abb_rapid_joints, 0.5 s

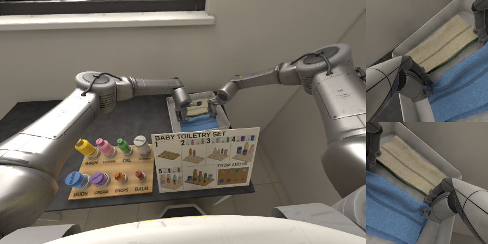R joints 81 47 -115 70 -88 30 -143, 676 -230 40, -26 -3 -97, 95 14 -26, 2, tips 18 45 133, 25 63 136, 7 63 136, -11 56 131. L joints 78 18 -93 62 -114 60 -102, 649 -43 40, -26 -4 -96, -95 -14 26, 4, tips 17 -44 133, 25 -63 135, 6 -64 136, -11 -57 131. Torso joints 800. Base. Head -4 52. Camera 133 -7 692, 61 -4 -79, -7 -100 0
T_ROB_R: MoveAbsJ [80.8,46.8,-114.5,70.3,-88.3,30.1,-142.8], vmax, fine, tool0;
T_ROB_R: g_MoveTo 1.9;
T_ROB_R: Set_thumb [17.6,44.6,133.4];
T_ROB_R: Set_index [24.6,62.7,135.7];
T_ROB_R: Set_middle [6.7,62.6,135.7];
T_ROB_R: Set_ring [-11.3,56.2,131.3];
T_ROB_L: MoveAbsJ [78.3,18.2,-92.8,61.9,-113.6,60.3,-101.8], vmax, fine, tool0;
T_ROB_L: g_MoveTo 3.9;
T_ROB_L: Set_thumb [17.5,-43.6,133.4];
T_ROB_L: Set_index [24.9,-63.0,135.4];
T_ROB_L: Set_middle [6.0,-64.2,136.0];
T_ROB_L: Set_ring [-11.1,-57.3,131.5];
Set_torso [800.4];
Set_base [0.0,0.0,0.0];
Set_head [-4.0,52.0];

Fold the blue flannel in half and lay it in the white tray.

T_ROB_R: MoveAbsJ [82.7,47.0,-116.6,73.0,-94.6,27.9,-134.6], vmax, fine, tool0;
T_ROB_R: g_MoveTo 1.8;
T_ROB_R: Set_thumb [16.6,39.5,133.4];
T_ROB_R: Set_index [24.7,63.7,134.7];
T_ROB_R: Set_middle [6.7,65.6,134.7];
T_ROB_R: Set_ring [-11.3,65.2,131.3];
T_ROB_L: MoveAbsJ [79.2,18.6,-93.9,64.6,-116.9,60.2,-97.5], vmax, fine, tool0;
T_ROB_L: g_MoveTo 3.3;
T_ROB_L: Set_thumb [16.5,-39.5,133.4];
T_ROB_L: Set_index [24.7,-65.1,135.4];
T_ROB_L: Set_middle [6.1,-66.2,135.0];
T_ROB_L: Set_ring [-11.1,-66.3,131.5];
Set_base [0.0,-0.2,0.0];
